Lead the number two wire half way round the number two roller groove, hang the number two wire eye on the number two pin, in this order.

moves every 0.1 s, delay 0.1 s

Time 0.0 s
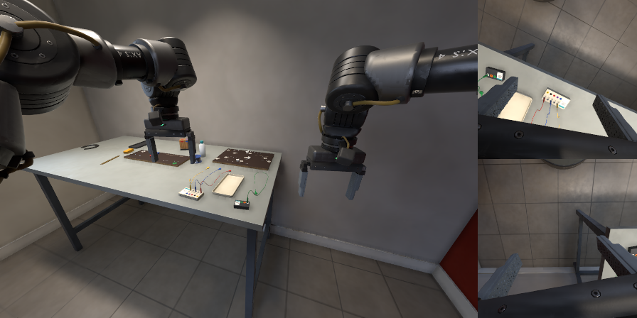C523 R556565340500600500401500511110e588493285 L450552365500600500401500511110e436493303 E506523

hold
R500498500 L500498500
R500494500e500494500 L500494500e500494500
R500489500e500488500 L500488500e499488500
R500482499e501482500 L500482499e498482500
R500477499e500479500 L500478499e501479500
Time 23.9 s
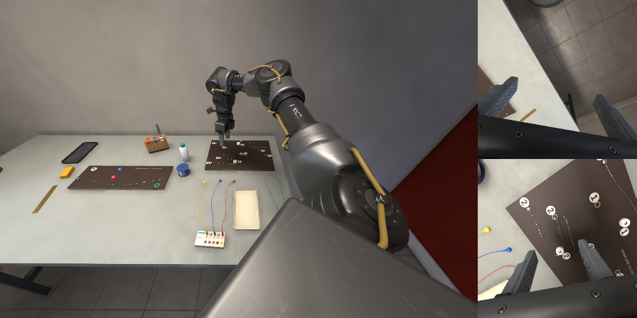C541 R482620419496600501533500594060e525538374 L358545266500600500435500424110e401486220 E451541

hold
hold
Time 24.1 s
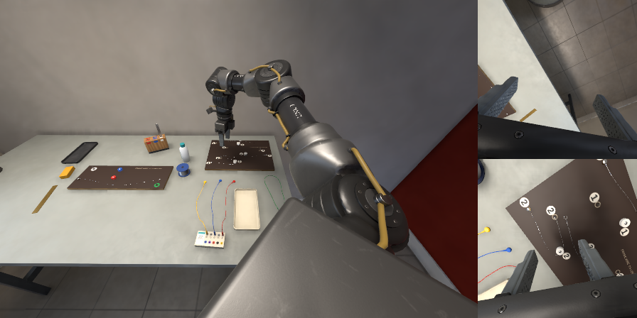C541 R482620419496600501533500594060e526538373 L358545266500600500435500424110e401486220 E451541

done
